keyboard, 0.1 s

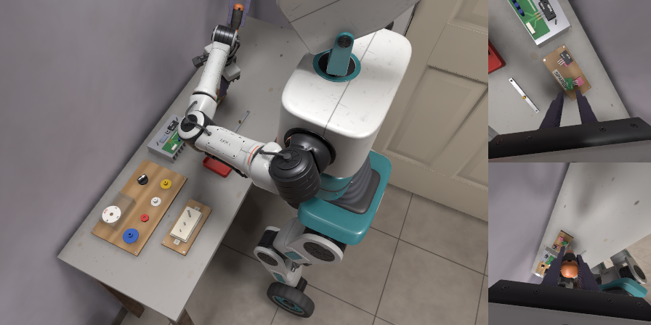R -32 877 1090, -22 84 -50, 98 19 -10, 33. L -92 1036 942, -13 98 16, -60 -21 77, 32. Base. Camera 1887, -1 85 53, 100 1 0

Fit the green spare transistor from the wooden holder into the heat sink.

R> x32 L> a2 f8 w2 k1 l1
